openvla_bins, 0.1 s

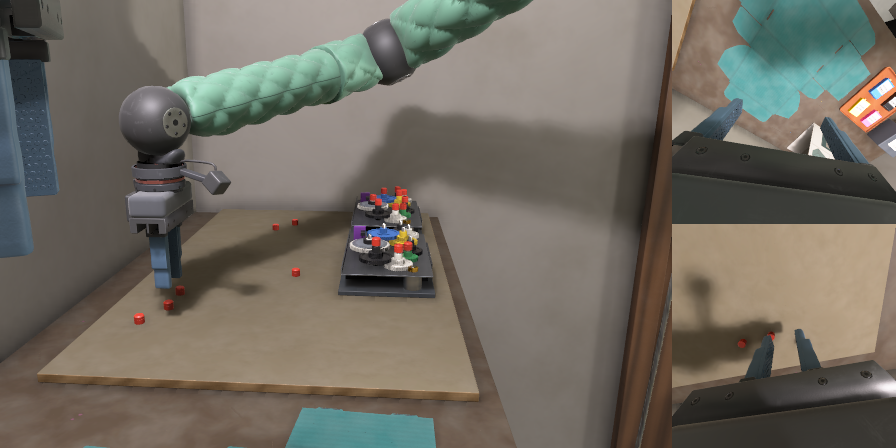R -230 69 808, 1 97 26, -8 26 -96, 31. L -150 -14 281, 0 97 26, 34 24 -91, 110. Base. Camera 1153, 0 -97 -26

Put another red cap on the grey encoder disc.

120 130 125 128 128 128 71 128 128 128 128 128 128 255 128 128 128
